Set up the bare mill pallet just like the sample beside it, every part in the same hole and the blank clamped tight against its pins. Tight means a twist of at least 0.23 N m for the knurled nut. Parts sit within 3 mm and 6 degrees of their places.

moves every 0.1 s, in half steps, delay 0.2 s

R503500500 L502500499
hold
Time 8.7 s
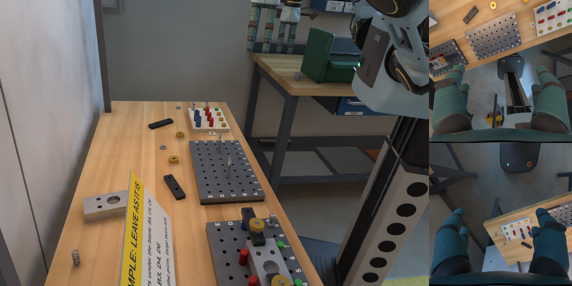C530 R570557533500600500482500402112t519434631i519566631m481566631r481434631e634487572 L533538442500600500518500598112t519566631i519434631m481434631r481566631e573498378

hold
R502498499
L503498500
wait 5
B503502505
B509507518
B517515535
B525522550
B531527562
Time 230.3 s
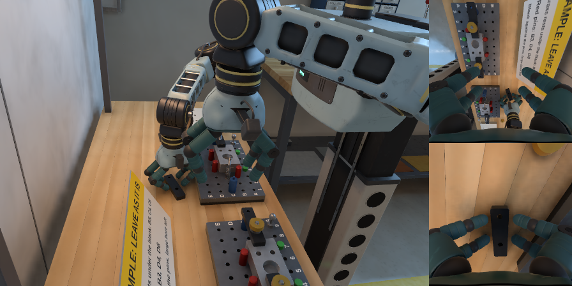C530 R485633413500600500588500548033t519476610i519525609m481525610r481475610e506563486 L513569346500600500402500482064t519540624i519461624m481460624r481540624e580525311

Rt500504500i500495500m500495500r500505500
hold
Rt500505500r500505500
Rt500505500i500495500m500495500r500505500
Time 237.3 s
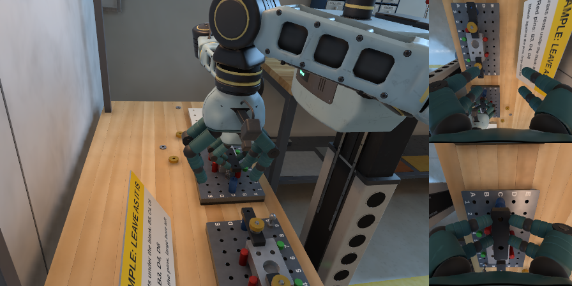C530 R524612410500600500402500482019t519483608i519518608m481518608r481483608e502549484 L513569346500600500402500482064t519540624i519461624m481460624r481540624e580525311

R500526503
R503516503
hold
hold
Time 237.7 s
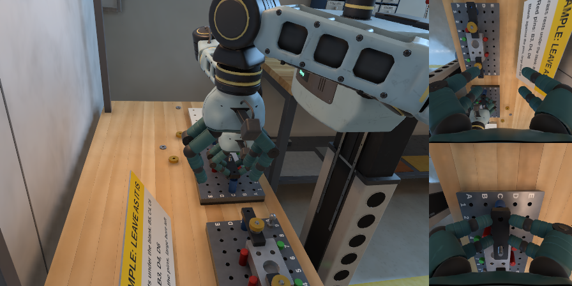C530 R524616410500600500402500482019t519483608i519518608m481518608r481483608e503551483 L513569346500600500402500482064t519540624i519461624m481460624r481540624e580525311

hold
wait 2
R500500503
R500502503
R501504502t500505497i500491494m500491494r500509494
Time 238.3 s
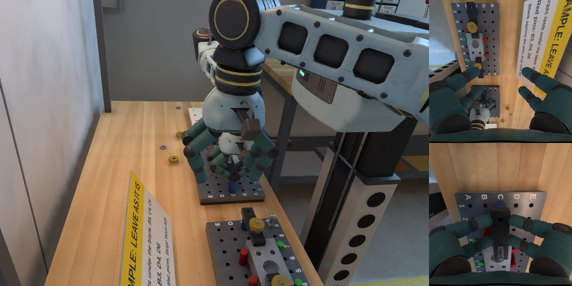C530 R524617410500600500402500482019t519483608i519518608m481518608r481483608e503552483 L513569346500600500402500482064t519540624i519461624m481460624r481540624e580525311

Rt500502499i500497498m500497498r500503498
R501502502t500499500i500501500m500501500r500499500
Rt500497500i500503500m500503500r500497500
Rt500496500i500504500m500504500r500496500
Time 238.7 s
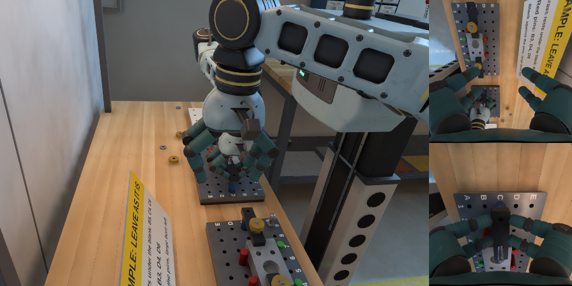C530 R524618410500600500402500482021t519482608i519519608m481519608r481482608e503552483 L513569346500600500402500482064t519540624i519461624m481460624r481540624e580525311

hold
hold
Rt500499500r500498500
Rt500499500
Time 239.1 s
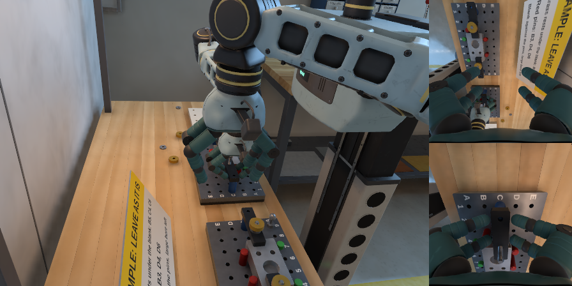C530 R523618410500600500402500482029t519478608i519523609m481523608r481477609e503552483 L513569346500600500402500482064t519540624i519461624m481460624r481540624e580525311

R503496503
R503488503m500500501
R501474504t500499501i500501501
R497448515500502500500
R489426530500508500500i500500501
R477420565498516501500t500502499i500497498m500497498r500503499
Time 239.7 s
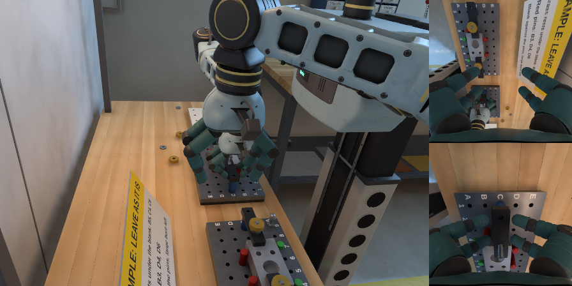C530 R523616411500600500402500482030t519477609i519523609m481523609r481477609e503551484 L513569346500600500402500482064t519540624i519461624m481460624r481540624e580525311

R461428596497524500500t500501500i500499500m500499500r500500501
R449450628497532500500t500502499i500497499m500497499r500502500
R442470647497536500500t500500501i500500501m500500501r500500501
R438486658497540500500
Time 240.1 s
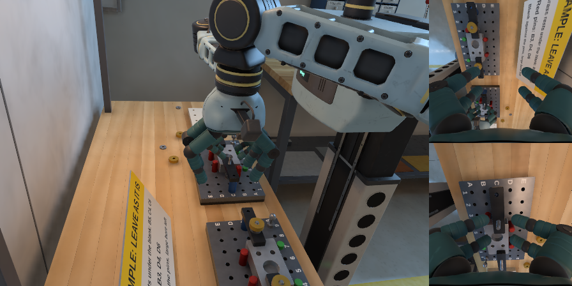C530 R519605420500600498401499490028t519478609i519522609m481522609r481478609e501545498 L513569346500600500402500482064t519540624i519461624m481460624r481540624e580525311

R438494661497540500500
R437498663497542500500m500501500
R437500663497542500500t500500499
R435500664497542500500
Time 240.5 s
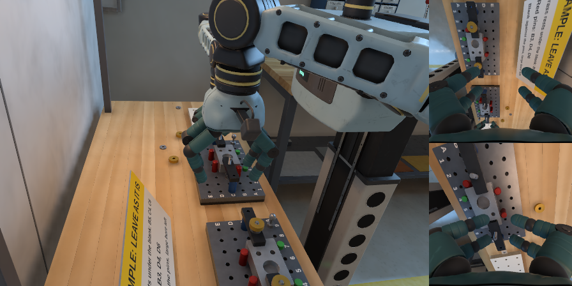C530 R510602444499600496401500510028t519477610i519522609m481521609r481478609e509543526 L513569346500600500402500482064t519540624i519461624m481460624r481540624e580525311

R435500664498542501500
R436500665497542503500
R436500665497542503500
R436500665497542503500
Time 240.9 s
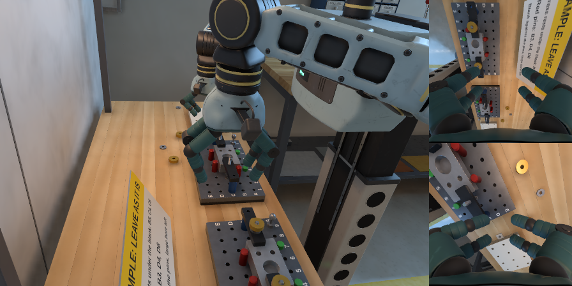C530 R499602468498600493405500532028t519478609i519522609m481522609r481478609e526541547 L513568346500600500402500482064t519540624i519461624m481460624r481540624e580525311

R435500664497542503500
R437504663498542504500
R437510663498542504500
R437526663498542504500
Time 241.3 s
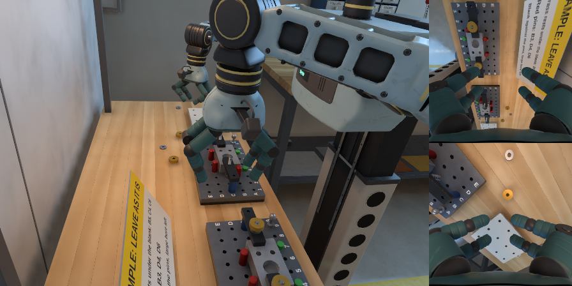C530 R489602493496600491415501552028t519478609i519522609m481522609r481478609e543539557 L513568346500600500402500482064t519540624i519461624m481460624r481540624e580525311

R437546663498540504500
R438572658498540504500
R443588652501538504500
R452596628501532504500
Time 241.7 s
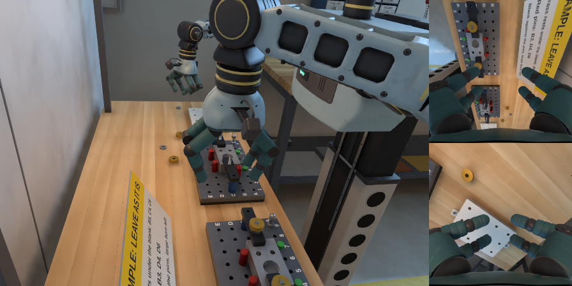C530 R479607518492599490428501570028t519478609i519522609m481522609r481478609e550539559 L513568346500600500402500482064t519540624i519461624m481460624r481540624e580525311

R464594599501524504500
R478576564501516504500
R490554532
R499532514
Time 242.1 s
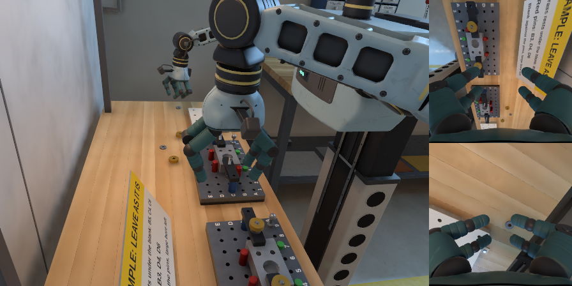C530 R472619536490599491440501580028t519478609i519522609m481522609r481478609e548540558 L513568346500600500402500482064t519540624i519461624m481460624r481540624e580525311

hold
hold
hold
R502500499
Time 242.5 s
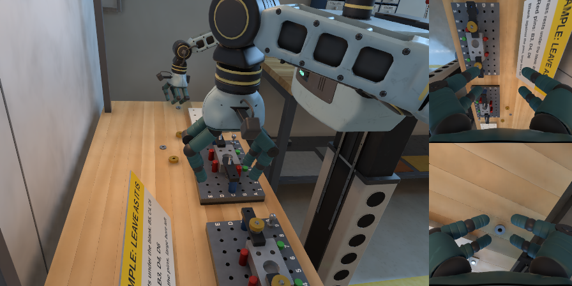C530 R470626540489599492443500582028t519478609i519522609m481522609r481478609e546542558 L513568346500600500402500482064t519540624i519461624m481460624r481540624e580525311

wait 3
R502498499
R503498497
hold
hold
R502498499
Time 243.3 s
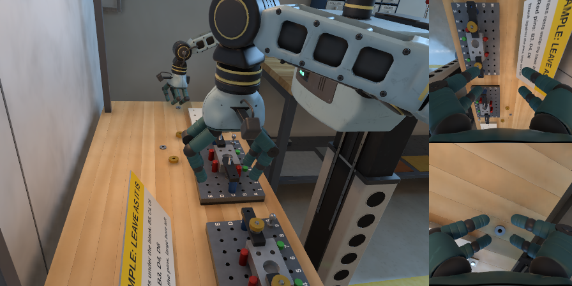C530 R470626540488599492443500582028t519478609i519522609m481522609r481478609e546542558 L513568346500600500402500482064t519540624i519461624m481460624r481540624e580525311

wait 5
R503504500
R504510499
R504520499
R504528499
R503528500
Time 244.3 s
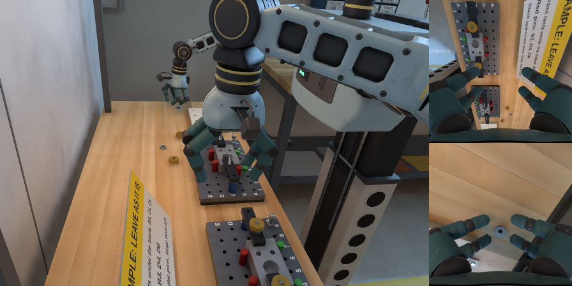C530 R470627540488599492443500582028t519478609i519522609m481522609r481478609e545542557 L513568346500600500402500482064t519540624i519461624m481460624r481540624e580525311

R503522500
hold
R502506499
hold
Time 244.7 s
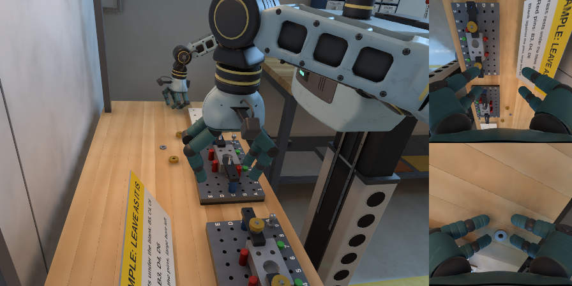C530 R470632540489599492443500582028t519478609i519522609m481522609r481478609e544543557 L513568346500600500402500482064t519540624i519461624m481460624r481540624e580525311

Rt500505500i500495500m500495500r500505500
hold
Rt500505500i500495500m500495500r500505500
Rt500505500i500495500m500495500r500505500
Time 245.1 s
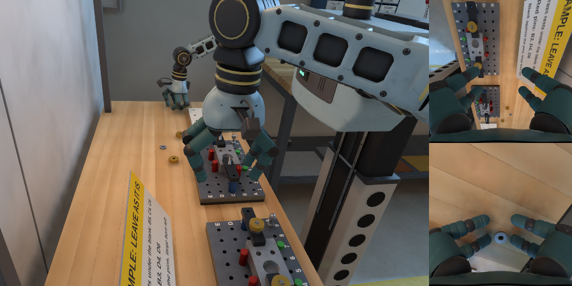C530 R470632539488599492443500582027t519478609i519521609m481521609r481479609e544543557 L513568346500600500402500482064t519540624i519461624m481460624r481540624e580525311

Rt500505500i500495500m500495500r500505500
Rt500505500i500495500m500495500r500505500
Rt500505501i500495500m500501500r500499500
Rt500505501i500495500
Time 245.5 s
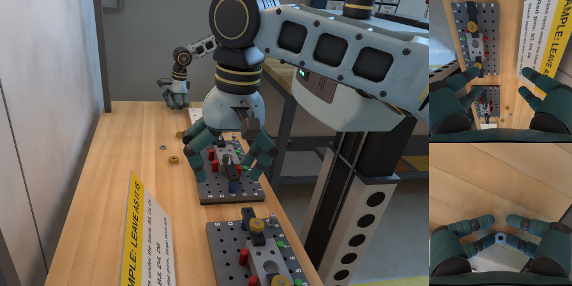C530 R470632540488599492443500582013t519485609i519515609m481516609r481484609e544543557 L513568346500600500402500482064t519540624i519461624m481460624r481540624e580525311

Rt500505500i500495500
Rt500505500i500495500m500501500r500499500
Rt500505500i500495500
Rt500501498i500499498m500497498r500503498
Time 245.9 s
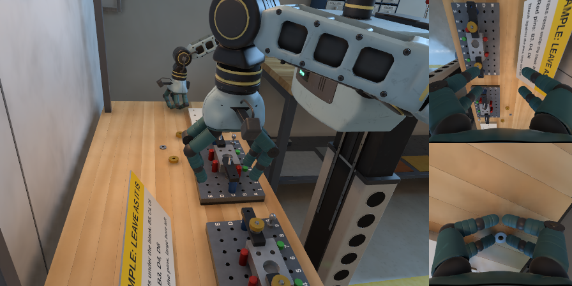C530 R470632539488599492443500582000t519492609i519509609m481516609r481484609e544543557 L513568346500600500402500482064t519540624i519461624m481460624r481540624e580525311

Rt500500498
hold
R503498500t500501499i500497498m500497499r500504499
R503496500t500502499m500496499r500504499
Rt500503499i500495498m500495499r500505499
R500496500t500501500i500498500m500498500r500502500
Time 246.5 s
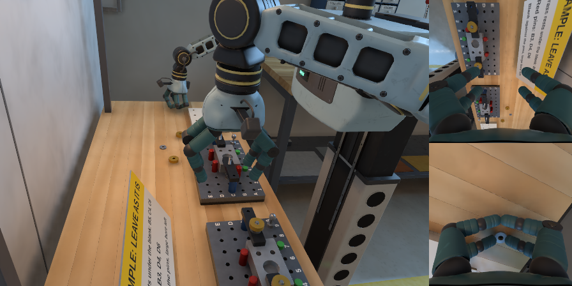C530 R470632539488599492443500582000t519494608i519507608m481514608r481486608e544543557 L513568346500600500402500482064t519540624i519461624m481460624r481540624e580525311

R500496500t500501500m500498499r500502499
R502496499
R502494499
R503492500
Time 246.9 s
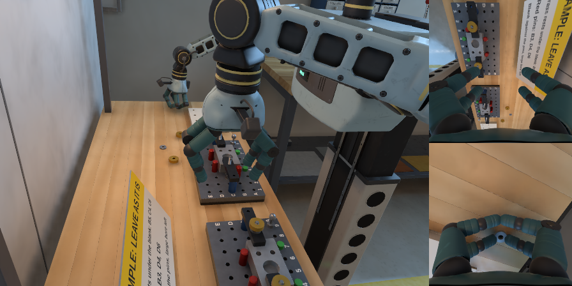C530 R470632540488599492443500582000t519494609i519507609m481514609r481486609e544543557 L513568346500600500402500482064t519540624i519461624m481460624r481540624e580525311

R503488500
R503478500
R502470499
R502464499
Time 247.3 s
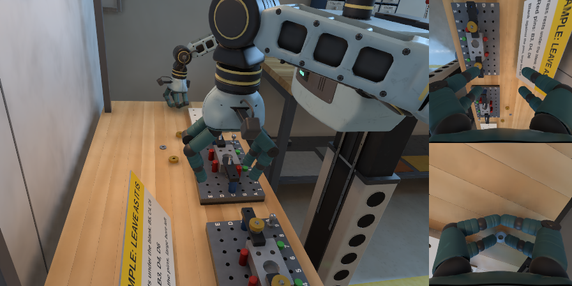C530 R470630540488599492443500582000t519494609i519507609m481514609r481486609e545543557 L513568346500600500402500482064t519540624i519461624m481460624r481540624e580525311

R503464500
R502472499
hold
Rt500501499
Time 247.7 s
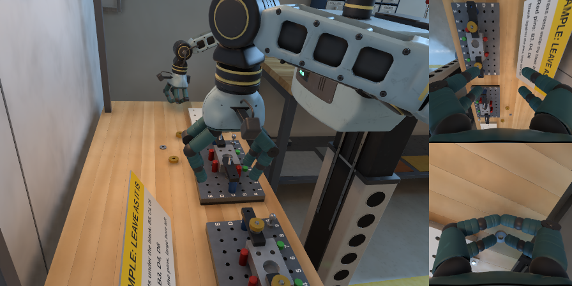C530 R470625540488599492443500582000t519494609i519507609m481514609r481486609e547541558 L513568346500600500402500482064t519540624i519461624m481460624r481540624e580525311

hold
Ri500499499
R503498500
R503496497
R508488488
R515474471
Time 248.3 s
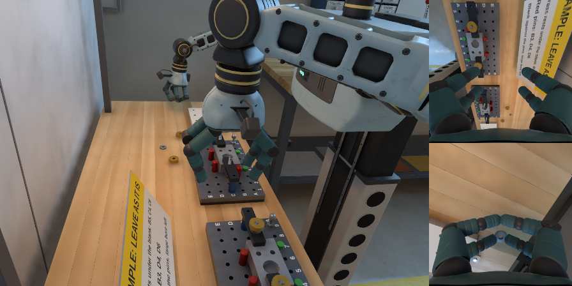C530 R470624539488599492443500582000t519494609i519507609m481514609r481486609e547541558 L513568346500600500402500482064t519540624i519461624m481460624r481540624e580525311

R527448440
R542424408
R553408378
R563406359
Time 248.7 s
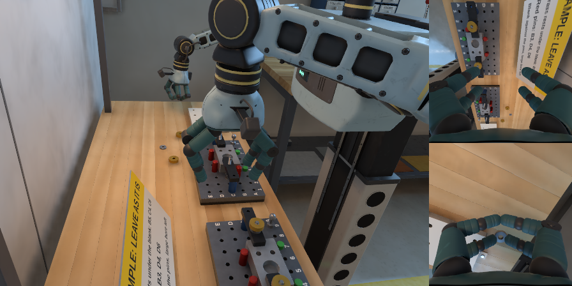C530 R473620534488599492443500582000t519494609i519507609m481514609r481486609e548540559 L513568346500600500402500482064t519540624i519461624m481460624r481540624e580525311

R568424349
R571448344
R571470344i500498499
R573486342
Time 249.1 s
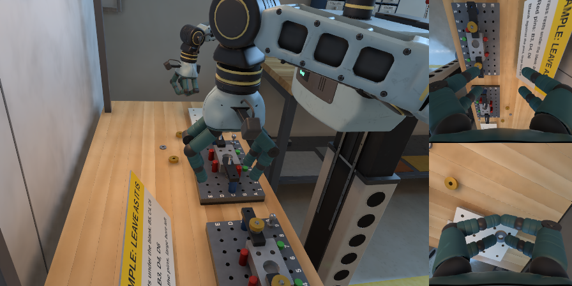C530 R482606513488599493443499582000t519494609i519507609m481514609r481487609e551538560 L513568346500600500402500482064t519540624i519461624m481460624r481540624e580525311

R573494342
R573498342e404526453
R573498342
R571498344
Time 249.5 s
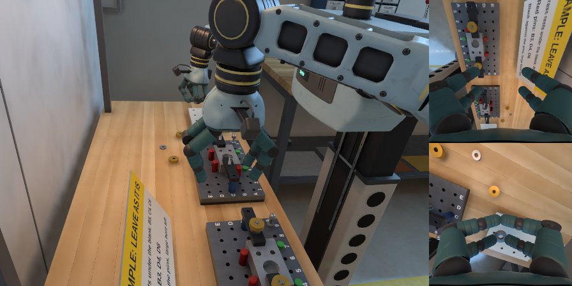C530 R492604489488599493443499582000t519494609i519507609m481514609r481486609e543541557 L513568346500600500402500482064t519540624i519461624m481460624r481540624e580525311

R571498347
R569498354
R561498371
R550500396
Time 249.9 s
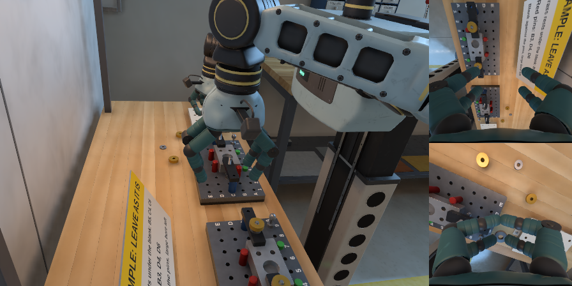C530 R503604464488599493443499582000t519494609i519507609m481514609r481486609e526546546 L513568346500600500402500482064t519540624i519461624m481460624r481540624e580525311

R534502432
R521504461
R510510484
R505516496
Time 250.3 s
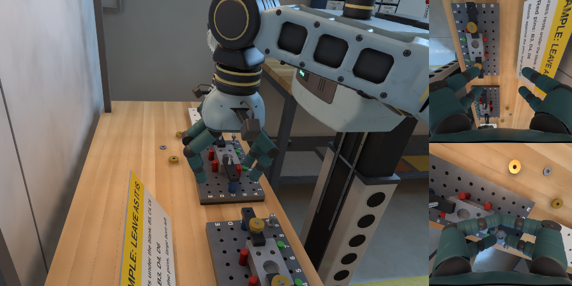C530 R510604448488599493443499582000t519494609i519507609m481514609r481486609e513550530 L513569346500600500402500482064t519540624i519461624m481460624r481540624e580525311

hold
hold
Ri500499499
hold
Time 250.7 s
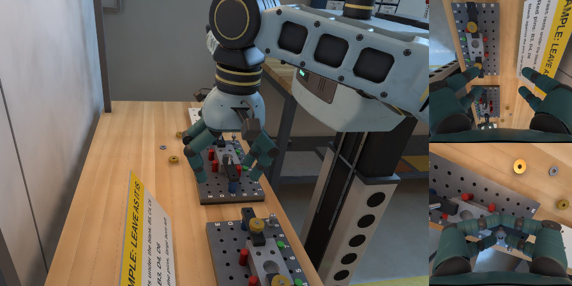C530 R511606447488599492443500582000t519494609i519507609m481514609r481486609e512552528 L513568346500600500402500482064t519540624i519461624m481460624r481540624e580525311

hold
R501500502
hold
R501502504
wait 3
Ri500498499
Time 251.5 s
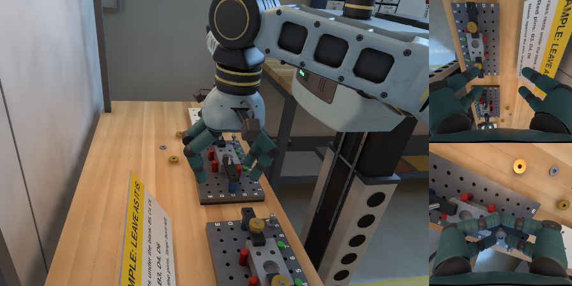C530 R511607447488599492443500582000t519494609i519507609m481514609r481486609e512552528 L513569346500600500402500482064t519540624i519461624m481460624r481540624e580525311

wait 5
R504500502
R506502500
R507506502
R508506503
R507506505
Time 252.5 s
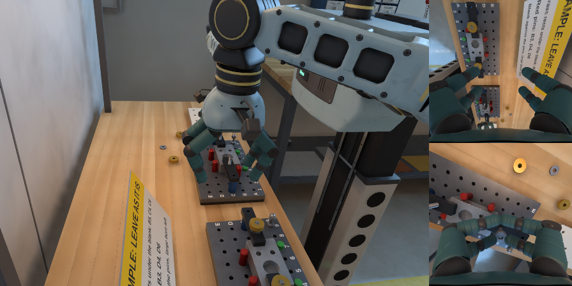C530 R511607447488599492443500582000t519494609i519507609m481514609r481486609e512552528 L513568346500600500402500482064t519540624i519461624m481460624r481540624e580525311

R505506503
R503506503
R501506502
R501506502
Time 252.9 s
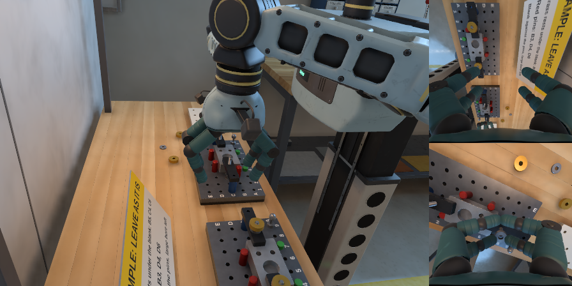C530 R512608448488599492443500582000t519494609i519507609m481514609r481486609e512553528 L513568346500600500402500482064t519540624i519461624m481460624r481540624e580525311

hold
hold
hold
hold
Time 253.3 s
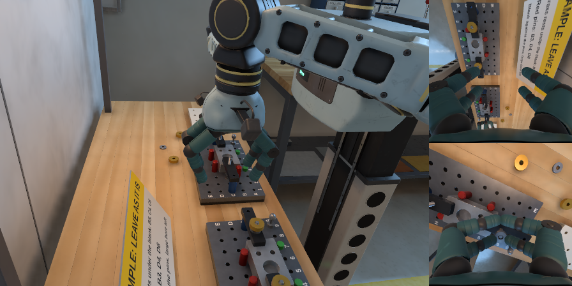C530 R512609448488599492443500582000t519494609i519507609m481514609r481486609e512553528 L513568346500600500402500482064t519540624i519461624m481460624r481540624e580525311

R501502502
R501508502
R501516502
R501522502
R503522500
R503516500i500499499
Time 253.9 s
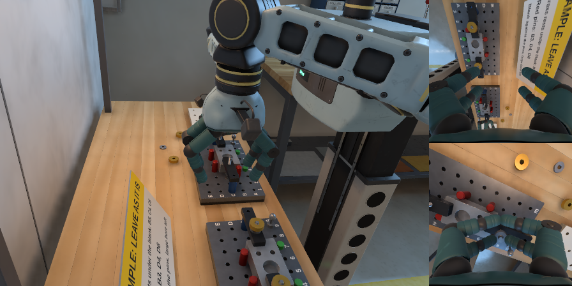C530 R512611448488599492443500582000t519494609i519507609m481514609r481486609e513554528 L513568346500600500402500482064t519540624i519461624m481460624r481540624e580525311

R503510500t500497500i500502499m500500499r500500499
R501506502t500490500i500509500m500503500r500496500
Rt500490500i500512500m500506500r500494500
Rt500489501i500511501r500494501
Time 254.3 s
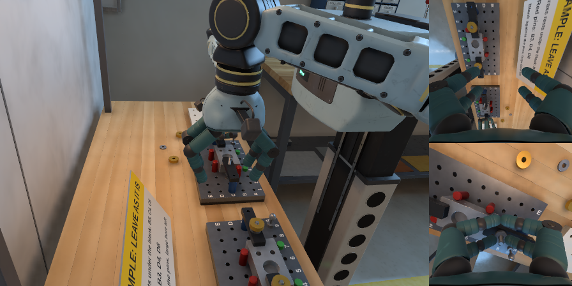C530 R512613448488599492443500582003t519490609i519509608m481514608r481486608e513555528 L513568346500600500402500482064t519540624i519461624m481460624r481540624e580525311

hold
hold
Rt500499500
hold
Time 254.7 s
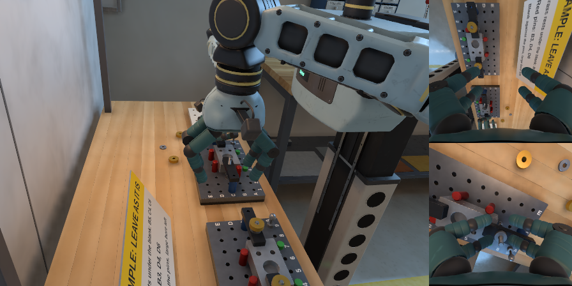C530 R512614448488599492443500582024t519480609i519520609m481520609r481480609e513555528 L513568346500600500402500482064t519540624i519461624m481460624r481540624e580525311

R501498502
R503488503
R500476503
R488458505
R472446508t500498500i500502500m500502501r500498500
R436452515
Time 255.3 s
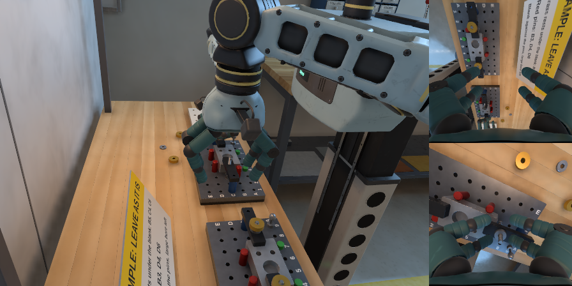C530 R511611448488599492443500582024t519480609i519520609m481520609r481480609e513554529 L513568346500600500402500482064t519540624i519461624m481460624r481540624e580525311

R403470522m500502500
R370502530m500501500e505480515
R348530535
R341560539
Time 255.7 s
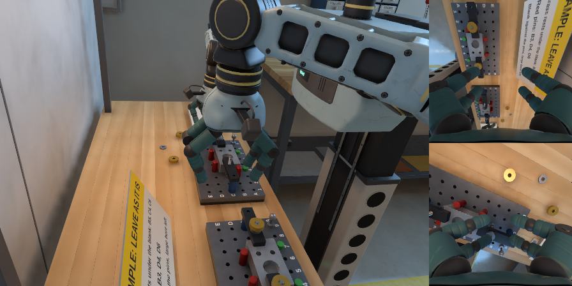C530 R499605450489599492443500582028t519478609i519522609m481522609r481478609e513550531 L513568346500600500402500482064t519540624i519461624m481460624r481540624e580525311

R345580538
R371590534
R402590527
R439574518
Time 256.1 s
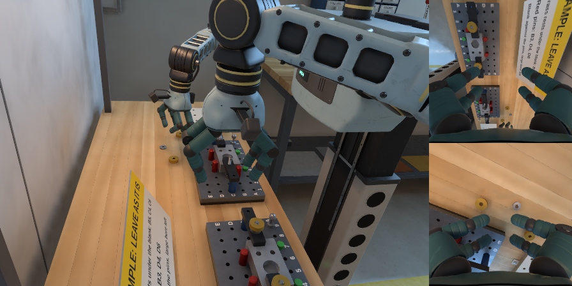C530 R477614455490599492443501582028t519478609i519522609m481522609r481478609e513551530 L513568346500600500402500482064t519540624i519461624m481460624r481540624e580525311

R469556510
hold
hold
R503506500
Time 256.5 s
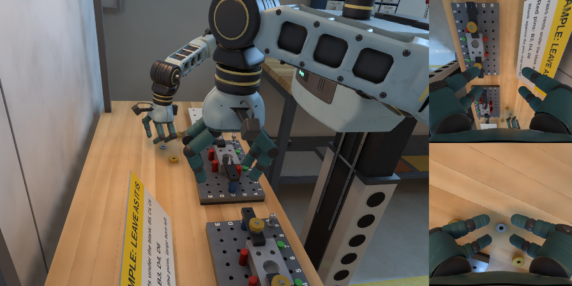C530 R467625458489599492443500582028t519478609i519522609m481522609r481478609e512555527 L513568346500600500402500482064t519540624i519461624m481460624r481540624e580525311

hold
hold
hold
hold
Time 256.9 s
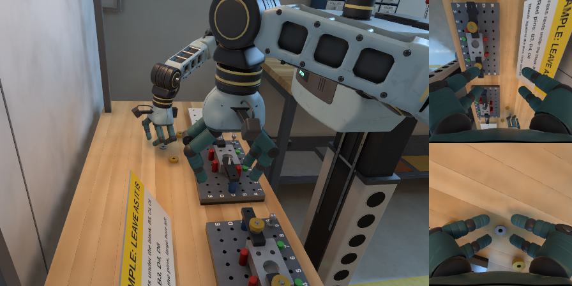C530 R467627458488599492443500582028t519478609i519522609m481522609r481478609e512556526 L513568346500600500402500482064t519540624i519461624m481460624r481540624e580525311

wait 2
R501504502
R501510502
R501520502
R501526502
R501528502
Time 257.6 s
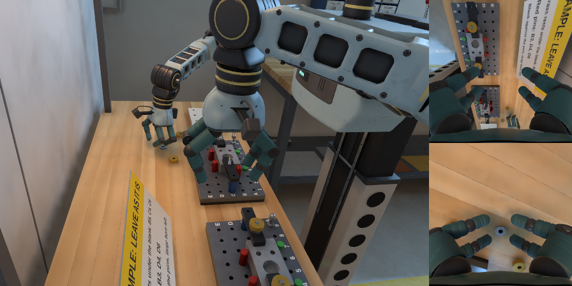C530 R467628458488599492443500582028t519478609i519522609m481522609r481478609e512556526 L513568346500600500402500482064t519540624i519461624m481460624r481540624e580525311

R501522502
R501514502
hold
hold
